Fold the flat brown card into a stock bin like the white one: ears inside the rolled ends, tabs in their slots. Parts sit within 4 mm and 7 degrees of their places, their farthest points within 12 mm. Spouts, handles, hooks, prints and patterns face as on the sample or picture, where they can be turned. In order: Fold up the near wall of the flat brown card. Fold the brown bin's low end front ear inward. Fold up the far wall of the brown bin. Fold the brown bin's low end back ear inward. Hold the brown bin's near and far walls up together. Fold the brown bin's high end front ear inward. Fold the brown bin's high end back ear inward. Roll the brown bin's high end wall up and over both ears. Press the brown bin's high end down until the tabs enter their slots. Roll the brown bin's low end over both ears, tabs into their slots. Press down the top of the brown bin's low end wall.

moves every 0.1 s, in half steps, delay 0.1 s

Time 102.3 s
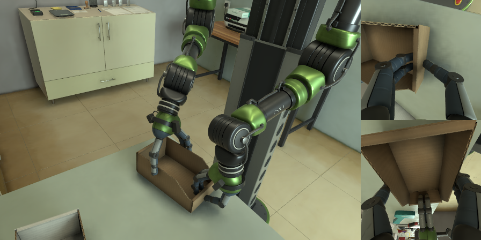C534 R499630391519597485567498574119t500432646i512568647m488569647e518554494 L524641369468591528568542440013t500511642i512481647m488481647e595554412

L506494498503500503500i500518492m500519492
Rt500530504i500476504m500475504 L505492496503498503500t500484493i500520492m500521492
L505490496504498505500
L505490496t500483492i500521492m500522491
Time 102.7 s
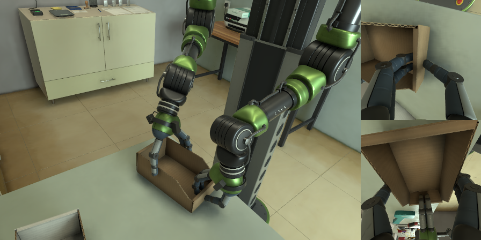C534 R499630390519597485567498574119t500434646i512570646m488570646e518554494 L524641369467590529567544441013t500511643i512481647m488482647e596554412

L505490496504500505500
L505490496
L504490494503498503500
hold
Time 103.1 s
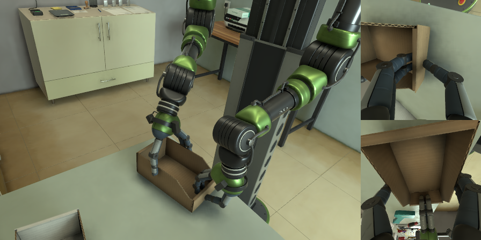C534 R499630390519597484567499574119t500434646i512570646m488571646e518554494 L524640369465589530566546441013t500511643i512481647m488482647e597554412

hold
hold
R501514508t500514503i500487503m500487503 L499494498496500495500t500491496i500511496m500512496
R501510508t500499500i500500501m500500501 L494494502489500487500t500501500i500501500m500501500
R501506508t500501500i500499500m500499500 L491496505483500482500t500502500i500499500m500499500
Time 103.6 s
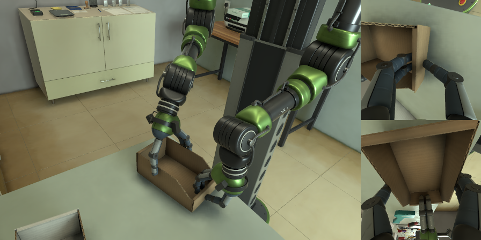C534 R499630390519597484567499574120t500434646i512571646m488571645e518554494 L524640369466589529567545441013t500512643i512481648m488481647e596554412

R503502508 L490498508481498481500t500502500i500497500m500497500
R502500506t500502500i500498501m500497501 L492500509480498477500t500502499i500496499m500496499
Rt500505502i500496502m500495502 L494502508478500474500t500508501i500493499m500493499
L497504505476500474500t500514502i500491499m500491499
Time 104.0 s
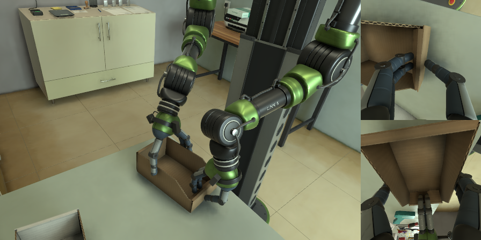C534 R499630391518597484568499574123t500431645i512571646m488572645e518554495 L523640369478596519572529437022t500516643i512477647m488477647e593554411

Rm500496502 L501506502476500474500t500514502i500491499m500491499
L504508501480500477500t500508501
Rt500509502i500494502m500494502 L504508499482500479500m500496499
Rt500511502i500493502m500492502 L503508501485500482500m500498500
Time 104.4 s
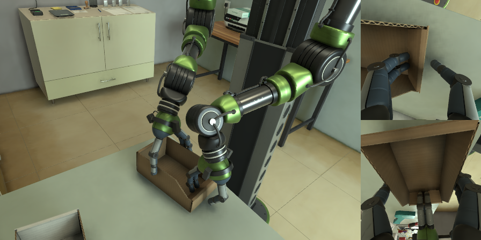C534 R499630391518597484568499574123t500431646i512571646m488571646e518554495 L523641369492599506575510434044t500530645i512468646m488468646e588553410

Ri500492502m500491502 L499506503489500487500m500499500
L499504504493500492500i500501500m500501500
Rt500508502i500493502m500493502 Li500502500m500502500
Rt500506502i500495502m500494502 Lm500503501
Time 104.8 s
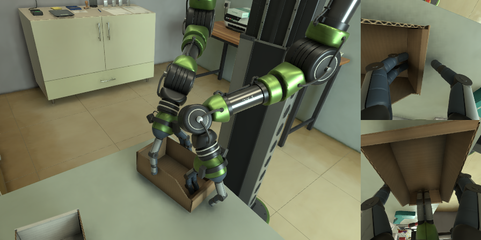C534 R499630391518597484568499574121t500433645i512571646m488571646e518554495 L523642369500600500575501434045t500530645i512468646m488468646e585553410

Rt500504502i500496502m500496502 Lt500497501i500498501m500498501
Rt500504501i500497501 Lt500496501i500498501
Rm500496501 Lt500496500
Rt500508502i500494502m500494502 Lt500494500m500499500
